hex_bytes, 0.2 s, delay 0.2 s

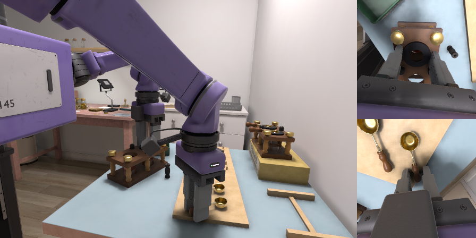R 39 239 331, 0 100 0, 45 0 -89, 25. L -86 187 550, 0 100 0, 73 0 -68, 50. Base. Camera 263, 0 20 98, 100 -2 0

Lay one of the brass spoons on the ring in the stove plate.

800800800800800800EFD80080080080080080055C800800800
